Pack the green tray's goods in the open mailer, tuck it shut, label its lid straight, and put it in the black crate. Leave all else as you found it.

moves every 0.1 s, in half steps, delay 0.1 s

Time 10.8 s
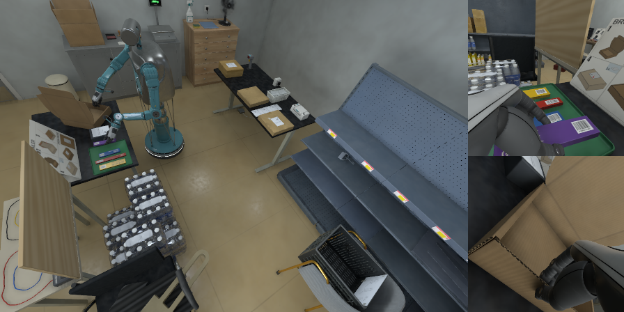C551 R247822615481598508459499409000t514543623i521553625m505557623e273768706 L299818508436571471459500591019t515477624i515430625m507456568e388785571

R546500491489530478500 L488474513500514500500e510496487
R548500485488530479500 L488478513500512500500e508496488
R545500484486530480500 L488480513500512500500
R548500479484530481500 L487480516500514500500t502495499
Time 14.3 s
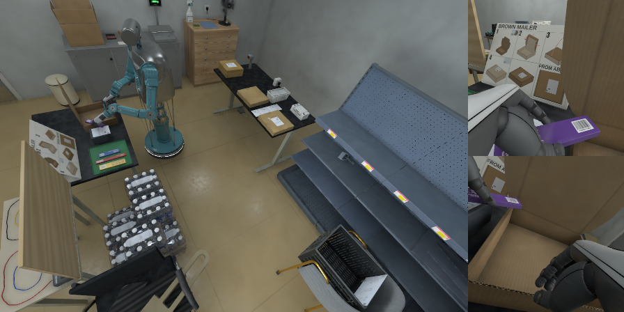C551 R277813601507597478404500472010t513536624i521559625m505564624e302785690 L268810549435573521531501595019t516476624i515430625m507456567e381782564

R414434521483494494500t501491500m499505501 L439502575500534500500t501491498i501510498m500499497
R395450524480494493500t500497500m499499500 L439506575501534497500t501490498
R390460526479494491500m500497500 L442514572501534497500m500500498
R390460526479494491500 L446526566500534500500
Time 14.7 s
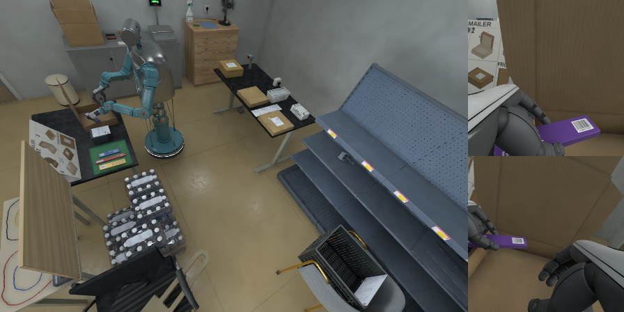C551 R259800605512593467405501468031t515524624i521569625m504571625e292781696 L255811565443574536554500584019t516476624i515430626m507455564e371781563

R390458526479494491500 L454540557500536500500
R392454525480494493500 L463554547499536498500
R392454525480496493500 L470564538499532498500
R392456527480496493500 L480564525502524499500
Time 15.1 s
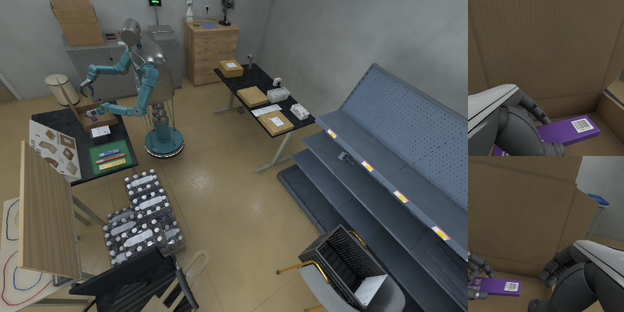C551 R236791610520587454407502463030t515524624i521569625m504569625e281775703 L246820578455575549574500568019t516476624i515430626m507455563e360777562

R392458527480496493500 L488558513502514499500
R392460525478496494500 L493546505500506500500
R398464520480496493500 L496534501
R435476515488498496500 L500520500500502500500t501492498i501508498
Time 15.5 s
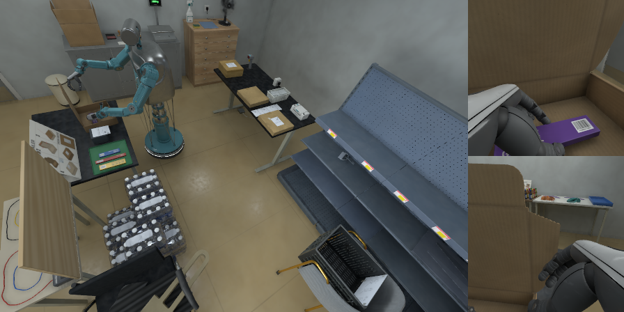C551 R213782615527577443409501460030t515524624i521569625m504569625e271767704 L244832580460574553580500560019t516476624i515430626m507455563e352774563

Lt500495499i500505499
R500500500 Lt500496499m500500502
R502502499500500500500 L502500499m500501503
Li501505499m500501503
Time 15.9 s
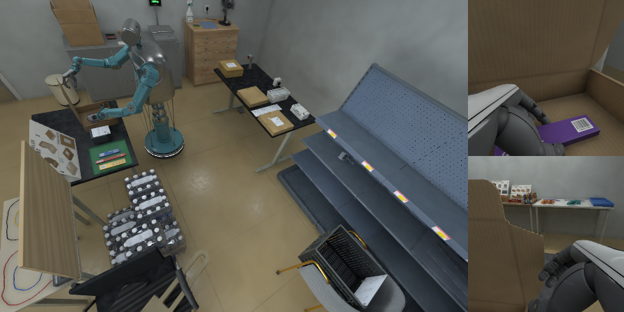C551 R208779616528575440409501459030t515524624i521569625m504569625e268763703 L244833581460574554580500560019t516477624i515430625m507456565e351773564

Lm500500502
hold
hold
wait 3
R494498500 Lt500497500i500502500
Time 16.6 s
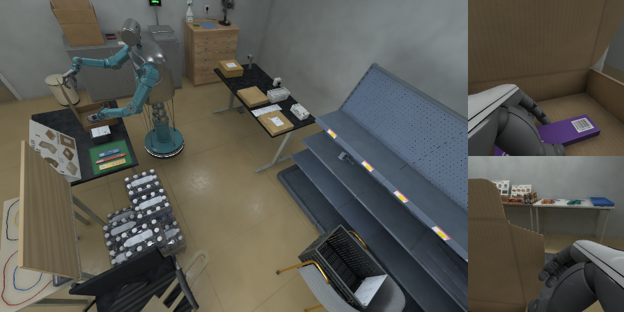C551 R208779616528575440409501459030t515524624i521569625m504569625e268763703 L244833581460574554580500560019t516477624i515430625m507456567e351773564

R487496501497498499500 Lt499500500i500501500
R483494500 Lt500501500i500499500
R481492501496498500500 L502494499500498500500t500502500i500498500
R477490502496498500500 L511464489500492500500t500502500i500498500e528508489
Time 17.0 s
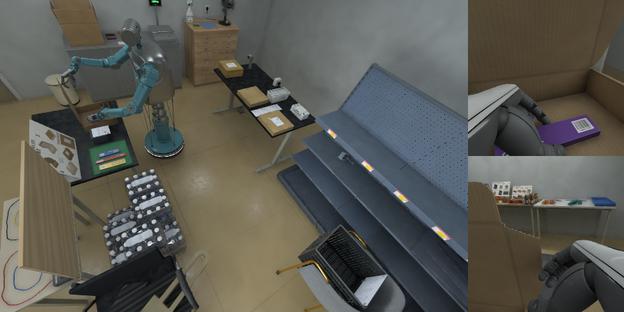C551 R204778616529574439409501458030t515524624i521569625m504569625e266762701 L244833581460574553580500560022t515478624i515428626m507456567e351774564

R474490504495498498500 L524432473500484500500t500503500i500497500e553516481
R472486505495498498500 L545422450501470502500t500508500i500492500m500501503e577526489
R472488505495498498500 L564430428501456502500t500508500i500492500m500501505e590532499
R469488504495498498500 L575444412501450502500m500500505
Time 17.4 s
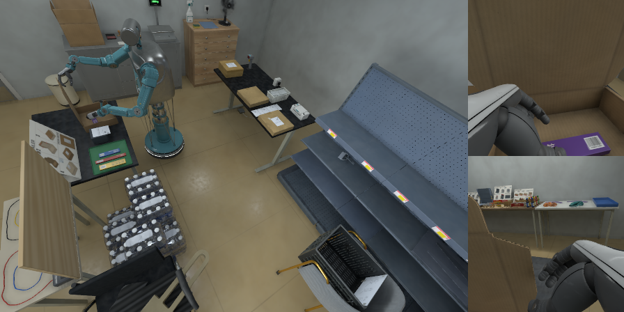C551 R199776617531571437410501456030t515524624i521569625m504569625e264759699 L251820573451574547569500572029t515484624i515422626m507457569e361777561

R471490503495498498500 L580458408501450502500m500500504
R471490503 L583470405501450502500
R474492504497500499500 L586480402501452502500e571510511
R477490502496498500500 L587488399501454502500m500500501e565504507
